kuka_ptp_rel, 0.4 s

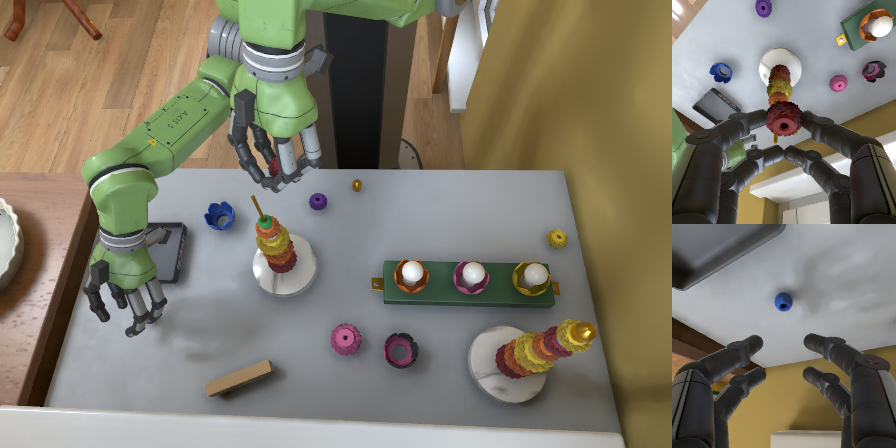R joints 36 -15 30 87 159 77 67, 477 -487 76, 49 -35 -80, 58 81 0, 38, tips 18 -27 146, 18 27 147, -18 27 147, -18 -27 147. L joints -51 -3 78 52 56 -144 -31, 395 -191 301, 18 -21 -96, 75 66 0, 26, tips 18 21 146, 18 -22 147, -18 -7 142, -18 8 142. Torso joints 740. Base. Camera 697 -135 753, -43 2 -90, 16 99 -5

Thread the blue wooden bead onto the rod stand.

R: PTP_REL {A1 -0.08, A2 -0.25, A3 0.10, A4 0.29, A5 -0.10, A6 0.08, A7 0.05}
R: GRIP(38.0)
L: PTP_REL {A1 -0.98, A2 14.96, A3 -6.18, A4 -10.70, A5 -2.00, A6 1.49, A7 1.45}
L: GRIP(11.4)
